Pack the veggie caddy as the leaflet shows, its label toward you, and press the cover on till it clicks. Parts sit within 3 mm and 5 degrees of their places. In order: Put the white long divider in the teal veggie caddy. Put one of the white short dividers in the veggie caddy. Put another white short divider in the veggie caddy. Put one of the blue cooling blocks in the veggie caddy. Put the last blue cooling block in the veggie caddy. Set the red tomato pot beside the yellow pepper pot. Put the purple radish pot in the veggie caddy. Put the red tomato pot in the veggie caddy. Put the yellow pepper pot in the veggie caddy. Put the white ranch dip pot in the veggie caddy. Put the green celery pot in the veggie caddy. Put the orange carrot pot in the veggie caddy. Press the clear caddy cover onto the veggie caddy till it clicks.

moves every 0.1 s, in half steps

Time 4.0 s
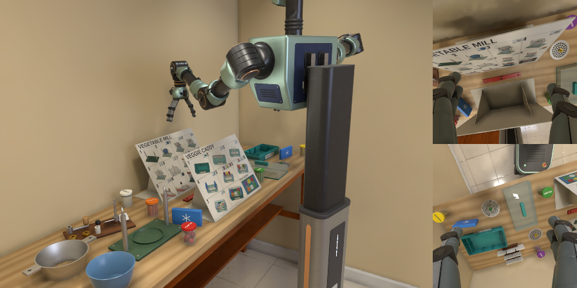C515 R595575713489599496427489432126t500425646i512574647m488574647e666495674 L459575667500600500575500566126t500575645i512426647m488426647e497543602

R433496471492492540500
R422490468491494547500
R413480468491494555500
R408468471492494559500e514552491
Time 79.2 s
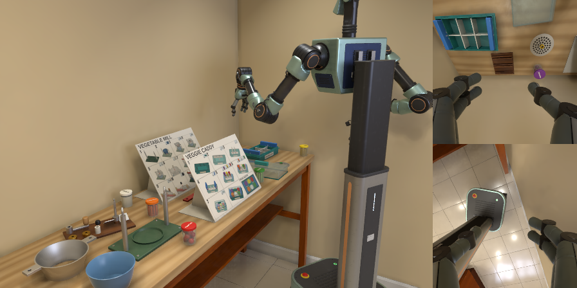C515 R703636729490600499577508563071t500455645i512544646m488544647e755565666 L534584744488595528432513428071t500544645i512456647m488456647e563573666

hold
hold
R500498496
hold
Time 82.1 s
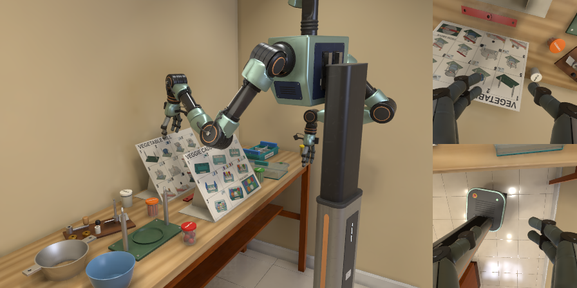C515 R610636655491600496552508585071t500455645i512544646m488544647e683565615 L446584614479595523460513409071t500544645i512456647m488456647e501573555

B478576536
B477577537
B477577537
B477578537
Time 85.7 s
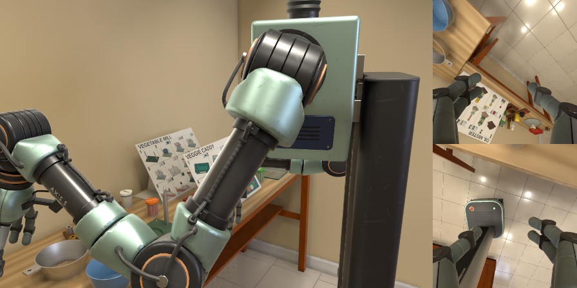C515 R509640509497600497527504596071t500455645i512544646m488544647e592579497 L407584384471595510509513401071t500544645i512456647m488456647e484573354

R387492554505534495500
R388480549505532495500
R389466543505530495500
R393462536503528497500
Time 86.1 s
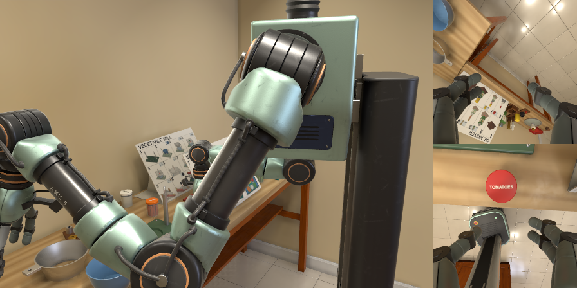C515 R485636519501600500548500588071t500455645i512544646m488544647e565587500 L407584384471595510509513401071t500544645i512456647m488456647e484573354

R414486527504522499500
R434516519502516502500
R469538509502508502500
R491540504500504502500
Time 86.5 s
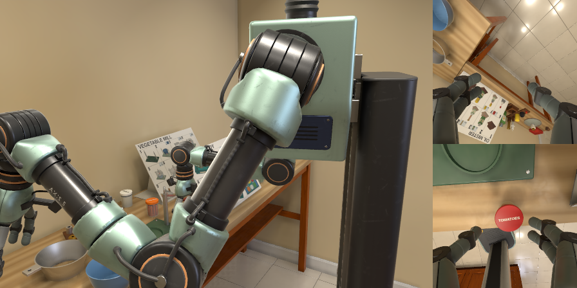C515 R473639522501600501557498582071t500455645i512544646m488544647e550587501 L406584384471595510509513401071t500544645i512456647m488456647e484573354

R504526501
hold
hold
R500498500
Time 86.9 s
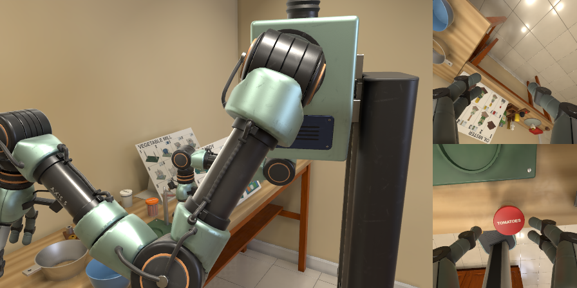C515 R474642522501600501557499582071t500455645i512544646m488544647e550587501 L407584384471595510509513401071t500544645i512456647m488456647e484573354

R500500500t500503500i500497500m500497500
R499510506t500507500i500495500m500495500
R501522512t500503500i500497500m500497500
R503530512t500508500i500494500m500494500
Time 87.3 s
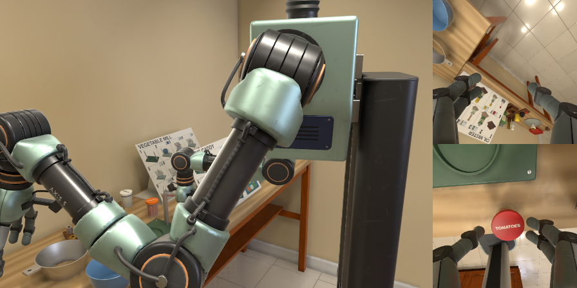C515 R473645523501600501557499582063t500460645i512540646m488540647e550586501 L407584384471595510509513401071t500544645i512456647m488456647e484573354

R503528505t500498500i500501500m500501500
R502518502i500501500m500501500
Rt500496500
hold
hold
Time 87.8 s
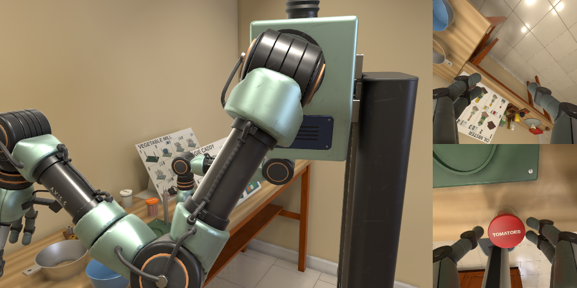C515 R473648524501600501557499582064t500459645i512540646m488540647e549586502 L407584384471595510509513401071t500544645i512456647m488456647e484573354

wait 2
Rt500505500i500495500m500495500
hold
Rt500505500i500495500m500495500
Rt500505500i500495500m500495500
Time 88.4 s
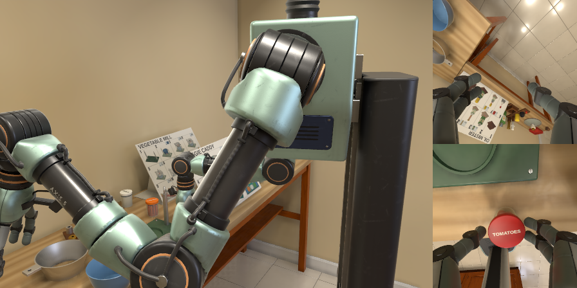C515 R473648524501600501557499582056t500463645i512536646m488536647e550586501 L407584384471595510509513401071t500544645i512456647m488456647e484573354

Rt500505500i500495500m500495500
R502498500t500505500i500495500m500495500
Rt500501500i500495500m500495500
Rt500511498i500492499m500492499
Rt500522493i500484496m500484496
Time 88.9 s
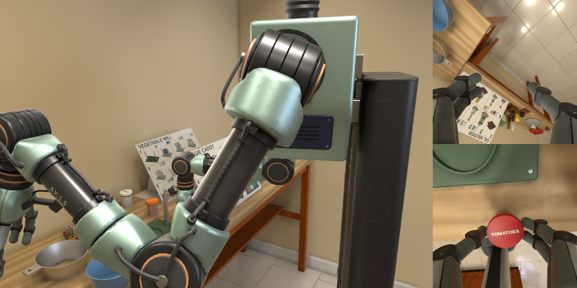C515 R473648524501600501557499582048t500466646i512532647m488532647e550586501 L407584384471595510509513401071t500544645i512456647m488456647e484573354

Rt500532488i500478493m500477493
R502486500t500530489
R502464500t500531489i500476493m500476493
R514446509500492498500t500530489
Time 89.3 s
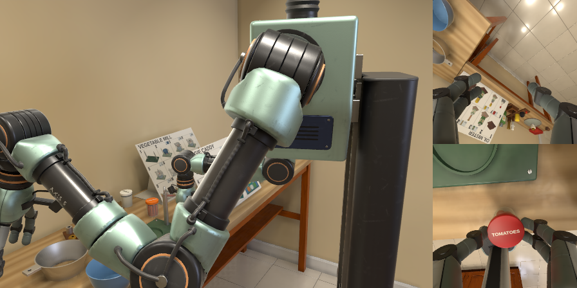C515 R473645524501600501557499582045t500469645i512531646m488531647e550586502 L407584384471595510509513401071t500544645i512456647m488456647e484573354

R534438525499476496500
R559450544496460493500
R580472558492446490500
R599488566491436486500
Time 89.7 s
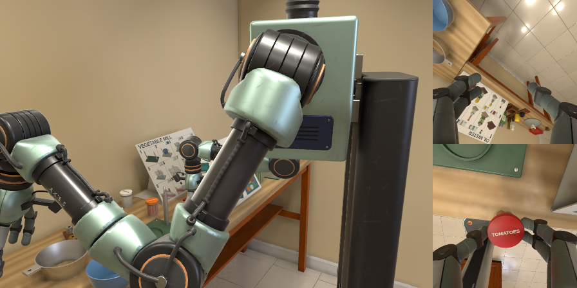C515 R484636532505600499534499594045t500469645i512531646m488531647e558584514 L407584384471595510509513401071t500544645i512456647m488456647e484573354

R603490567490434484500
R604486565488436482500
R608480562485436481500
R607476556484438481500
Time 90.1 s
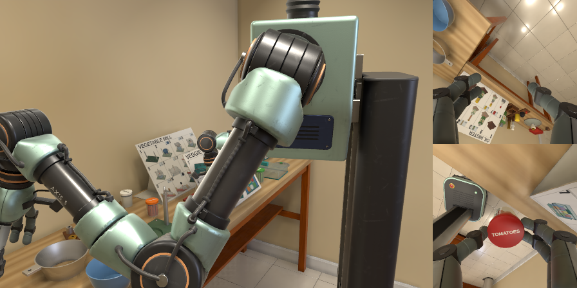C515 R505634546519598497488506599045t500469645i512531646m488531647e573572533 L407584385471595510509513401071t500544645i512456647m488456647e484573354

R604470555483440479500
R602466555480440476500
R602460553478440474500
R597456550476444475500
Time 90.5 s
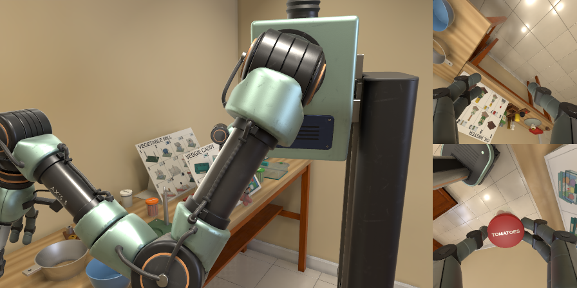C515 R526627557536593496450523583045t500469645i512531646m488531647e582553550 L407584385471595510509513401071t500544645i512456647m488456647e484573354

R585452543474448477500
R567458534477458478500
R546468523484470485500
R529478512490482490500
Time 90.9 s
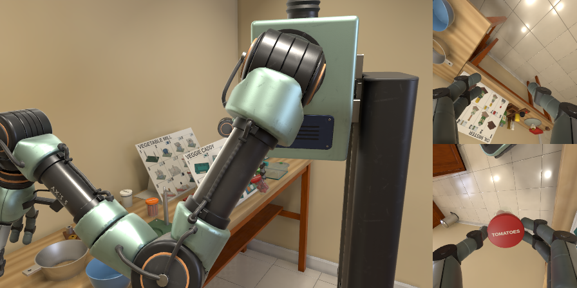C515 R540619565550587495433542560045t500469645i512531646m488531647e583535559 L407584385471595510509513401071t500544645i512456647m488456647e484573354

hold
hold
hold
hold
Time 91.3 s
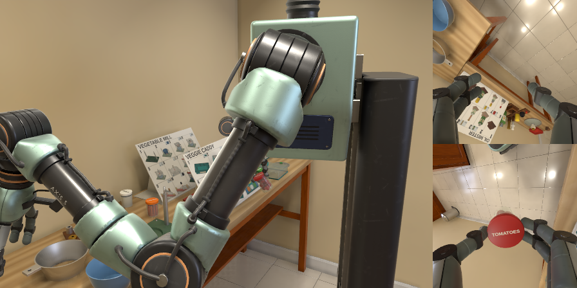C515 R542618566552585495431545557045t500469645i512531646m488531647e583533560 L407584385471595510509513401071t500544645i512456647m488456647e484573354

hold
R503496497
hold
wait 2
B500499500
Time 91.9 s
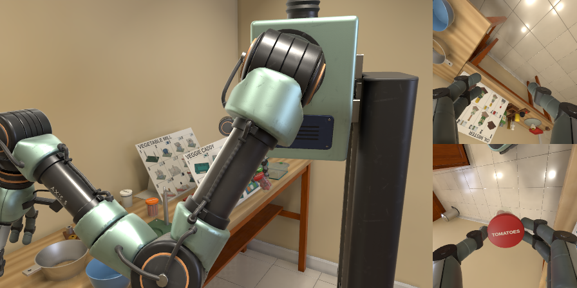C515 R542618566552585495432545557045t500469645i512531646m488531647e583532561 L407584385471595510509513401071t500544645i512456647m488456647e484573354

R502496498 B501495500
B502489499
B503482498
B504475497
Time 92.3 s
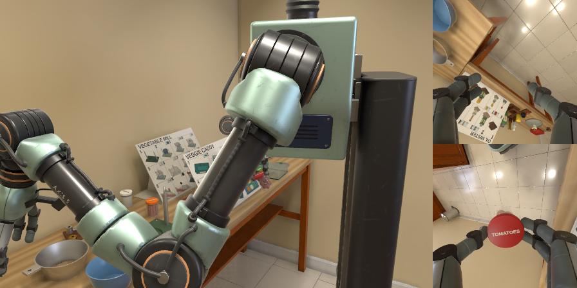C515 R543617569552585495432545558045t500469645i512531646m488531647e583532565 L407584388471595510509513401071t500544645i512456647m488456647e484573358

B505469496
B507463495
B508457495
B508452495
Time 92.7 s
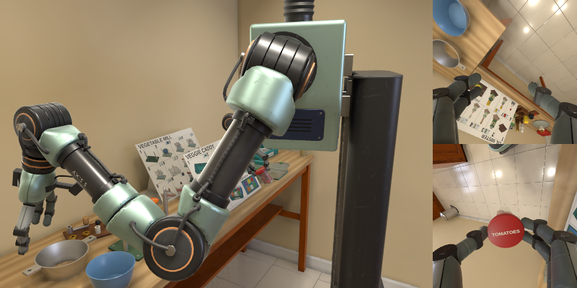C515 R546618584552585494432545558045t500469645i512531646m488531647e586532579 L408584405471595510508513401071t500544645i512456647m488456647e485573374

B509447494
B510443493
B510439492
B511434492
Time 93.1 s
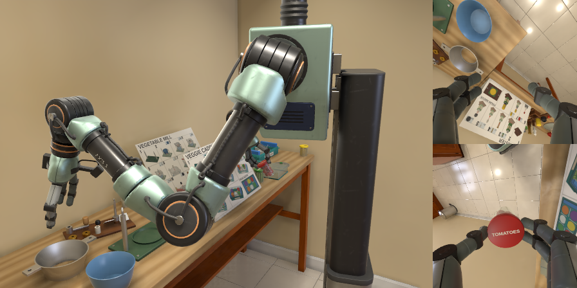C515 R551618608552585493434545560045t500469645i512531646m488531647e592532602 L410584431471595511506513401071t500544645i512456647m488456647e486573398

B511432492
B512428492
B512428491
B513425491
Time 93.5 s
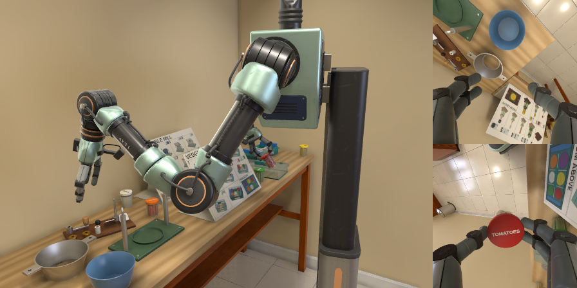C515 R559618637552585492435545561045t500469645i512531646m488531647e599532630 L413584464471595511503513401071t500544645i512456647m488456647e489573429

B513424491
B513423491
B513422490
B513423491
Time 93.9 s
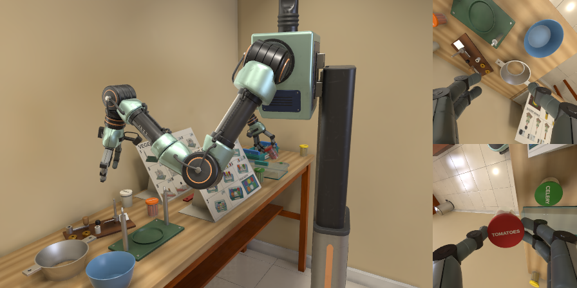C515 R568618669551585491437545563045t500469645i512531646m488531647e608532661 L418584500472595512501513401071t500544645i512456647m488456647e492573463

B513425491
B512427491
B512427491
B512431492
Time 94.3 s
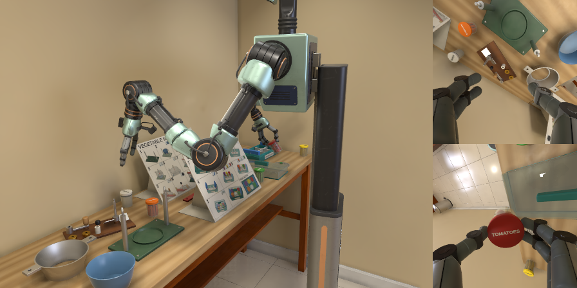C515 R577618700551585489438545564045t500469645i512531646m488531647e617532690 L423584534472595513498513401071t500544645i512456647m488456647e497573495

B511435492
B510438493
B510441493
B510446494
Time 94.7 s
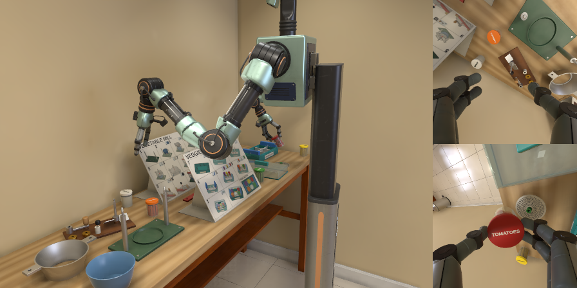C515 R586618725551585488440545566045t500469645i512531646m488531647e626532715 L428584564472595513496513401071t500544645i512456647m488456647e501573522

B508451494
B507456495
B507461495
B506468496
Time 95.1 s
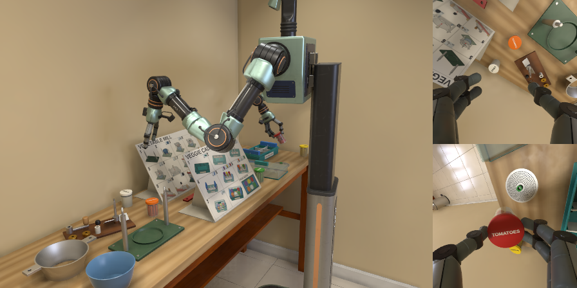C515 R593618744551585487441545567045t500469645i512531646m488531647e632532732 L432583584472595514495513401071t500544645i512456647m488456647e504573542

B505473497
B503479498
B503486498
B501493499
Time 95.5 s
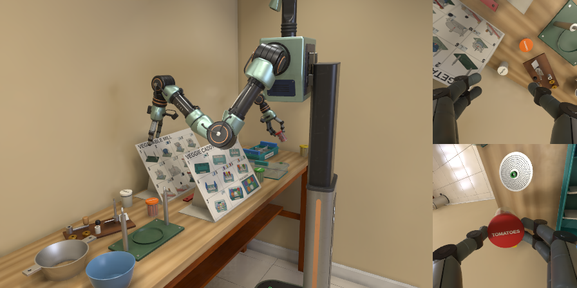C515 R596618753550585487441545567045t500469645i512531646m488531647e635532741 L434584595473595514494513401071t500544645i512456647m488456647e506573551

hold
hold
hold
hold
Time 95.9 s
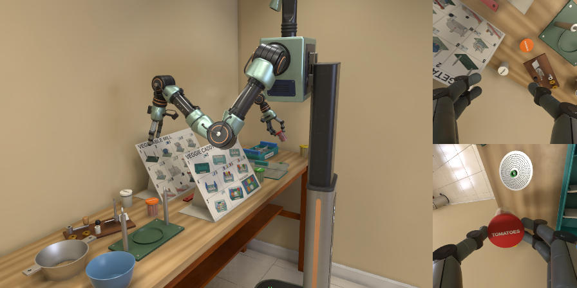C515 R596618752551585487441545567045t500469645i512531646m488531647e635532742 L434584594473595514494513401071t500544645i512456647m488456647e506573552

hold
hold
hold
hold
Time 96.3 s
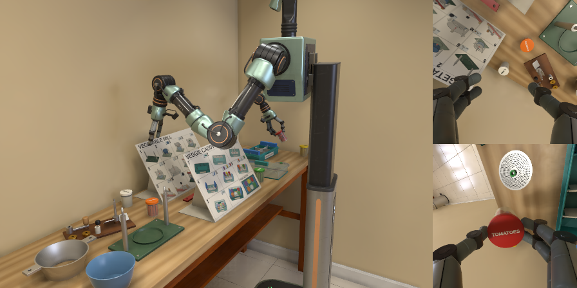C515 R596618753550585487441545567045t500469645i512531646m488531647e635532741 L435584595473595514494513401071t500544645i512456647m488456647e506573552

Rt500530490m500475492
hold
R500498500501500502500
R493504520501502508500
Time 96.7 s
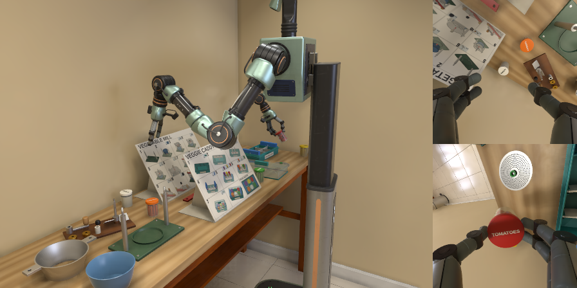C515 R596618753550586487441545567045t500469645i512531646m488531647e635532742 L435584595473595514494513401071t500544645i512456647m488456647e506573552

R483510543502504516500
R468516573505508528500
R460520595506510538500
R459518615510514543500
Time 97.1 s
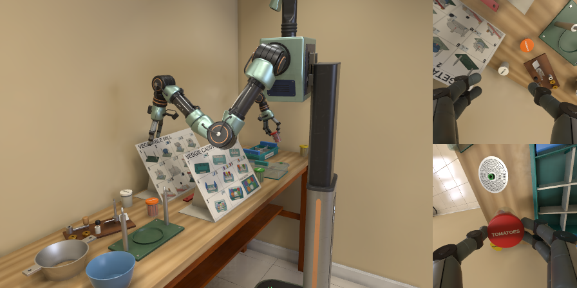C515 R589622766534593487438533571045t500469645i512531646m488531647e634531743 L435584595473595514494513401071t500544645i512456647m488456647e506573552

R463514620512514542500
R473508618517514538500
R483502610519512533500
R490496585520508524500
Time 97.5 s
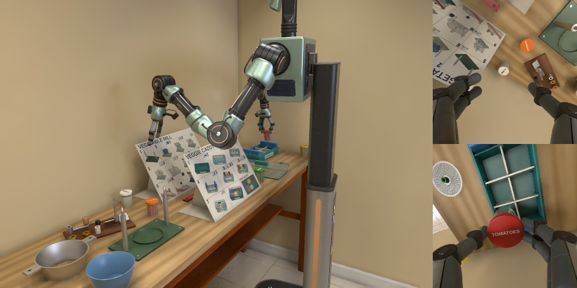C515 R582624791506600494439509579045t500469645i512531646m488531647e631534743 L435584595473595514494513401071t500544645i512456647m488456647e506573552

R496494555517506515500
R500494528
R501496508
hold
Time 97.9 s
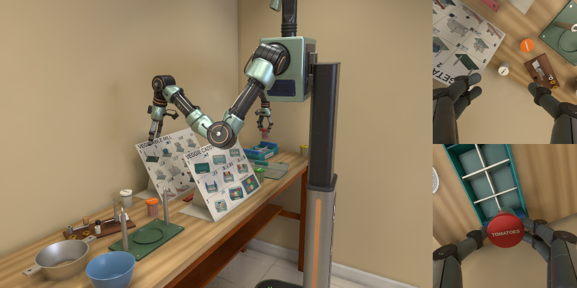C515 R581624799500600501441499581045t500469645i512531646m488531647e630535743 L435584595473595514494513401071t500544645i512456647m488456647e506573552

hold
R508502514
R513508534
R514514546501498502500
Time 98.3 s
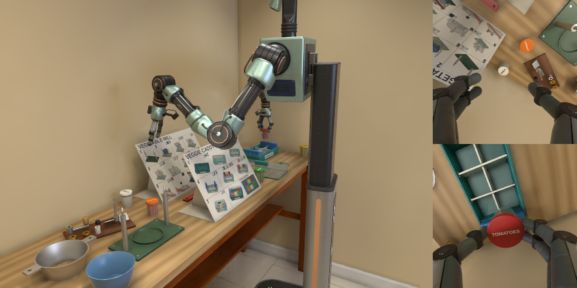C515 R583625802500600501441499581045t500469645i512531646m488531647e628539742 L435584595473595514494513401071t500544645i512456647m488456647e506573552

R515518550
R514526542
R509536529
R505548513
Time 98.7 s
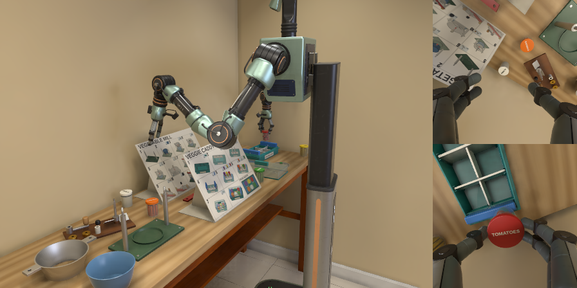C515 R585631812499600500440499580045t500468645i512531646m488531646e616547742 L435584595473595514494513401071t500544645i512456647m488456647e506573552

R503558501
R500568496
R500570496
R499564498t500528490m500478494
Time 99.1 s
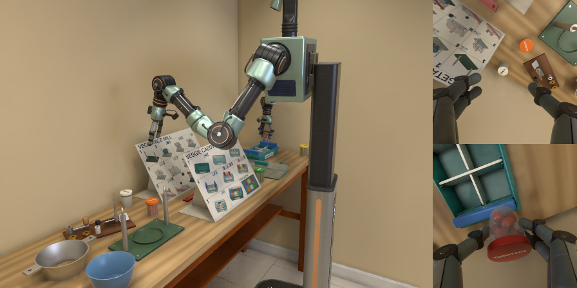C515 R586640813499600502440498580041t500471644i512529645m488530646e604551742 L435584594473595514494513401071t500544645i512456647m488456647e506573552

R497552493e413482513
R492534486e445488507
Re477498501
R495506487500500500500m500475492
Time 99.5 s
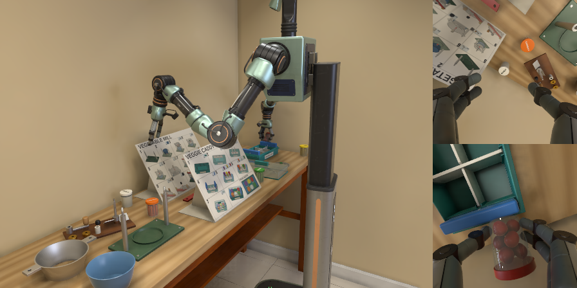C515 R586646813499600501440499580041t500472644i512529645m488532647e593547744 L435584595473595514494513401071t500544645i512456647m488456647e507573552

hold
hold
hold
hold
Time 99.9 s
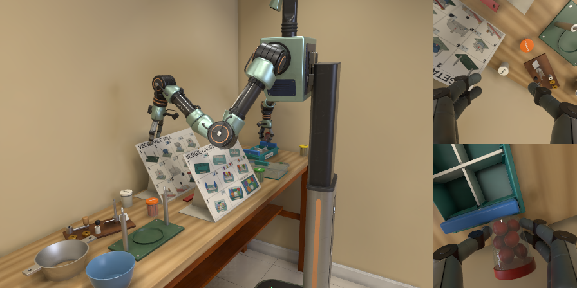C515 R586646813500600500439499579041t500472644i512530645m488532647e592547744 L435584595473595514494513401071t500544645i512456647m488456647e507573552

R499500496e522518491
R499490496e548528486
R500482496e556526485
R502472495503500501500e551512493
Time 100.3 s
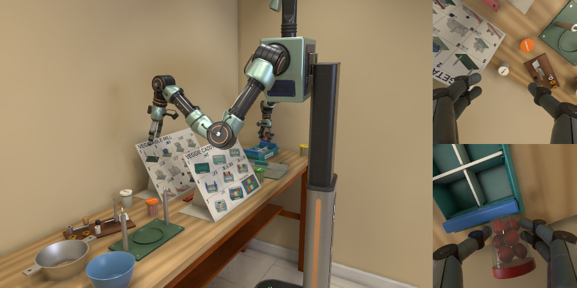C515 R585645813500600500439500580041t500472644i512529645m488531646e599551742 L434583595473595514494513401071t500544645i512456647m488456647e506574552

R504460499e554500494
R504450499e554494501
R503446497500500500500
R503446497
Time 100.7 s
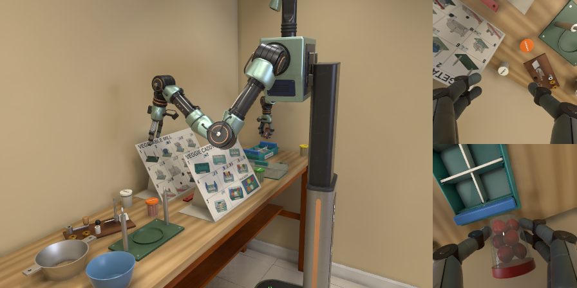C515 R586636813500600501439499579041t500472644i512529645m488531646e611550741 L435584595473595514494513401071t500544645i512456647m488456647e506574552

R500450496
R500458496
R500474496
hold
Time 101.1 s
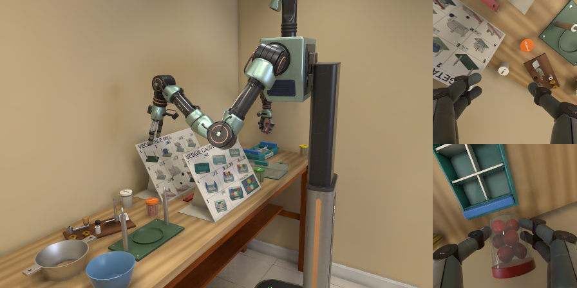C515 R586629813500600501439499579041t500472644i512529645m488531646e617546742 L435584595473595514494513401071t500544645i512456647m488456647e506573552

hold
R501496497
hold
hold
R515504483501500487500
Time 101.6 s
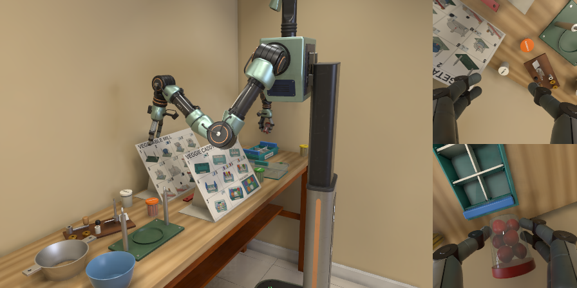C515 R586629813500600501439499580041t500472644i512529645m488531646e617546742 L435584595473595514494513401071t500544645i512456647m488456647e506573552

R533510468504500471500
R552512445510498453500
R565508430517496444500
R572502414522494442500
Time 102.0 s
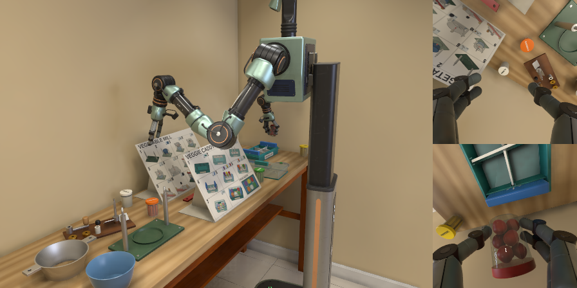C515 R598631802533594510440513579041t500472644i512529645m488531646e624547739 L434584595473595514494513401071t500544645i512456647m488456647e506573552

R576500404528492444500
R575508400536496454500
R577524399545500465500
R574552415549510483500
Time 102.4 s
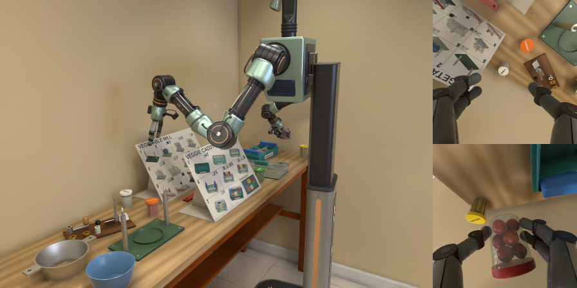C515 R614634783558574534442508581041t500472644i512529645m488531646e638548731 L435584595473595514494513401071t500544645i512456647m488456647e506573552

R563574446549518500500
R545576465542518507500
R524558478526512507500
R509532490512504504500
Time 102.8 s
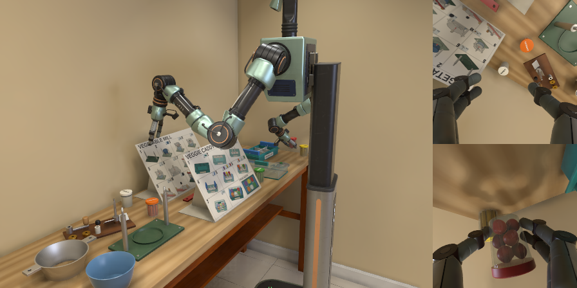C515 R622648777559567545451485586041t500471644i512529645m488531646e642561716 L435584594473595514494513401071t500544645i512456647m488456647e506573552

R502514495505502502500
hold
R502496499500500500500
R504498499
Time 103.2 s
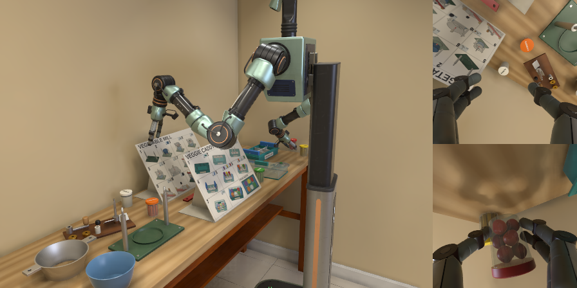C515 R622649777559566546451484586041t500471644i512529645m488531646e641563715 L434584595473595514494513401071t500544645i512456647m488456647e506573552

R502514499
R502534499
R501544497
R501540497
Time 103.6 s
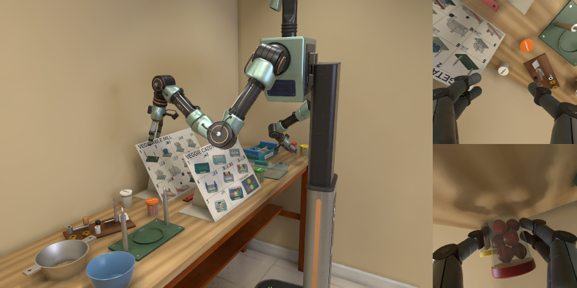C515 R622656777559566546451484586041t500471644i512529645m488531646e638567712 L435584595473595514494513401071t500544645i512456647m488456647e506573552

R499532498
R499522498
R501510497
hold
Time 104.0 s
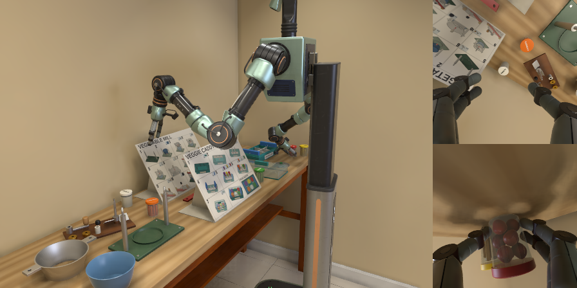C515 R622660777559566546451484586041t500471644i512529645m488531646e634571710 L435584595473595514494513401071t500544645i512456647m488456647e506573552

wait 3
R502498499
R501498502
hold
hold
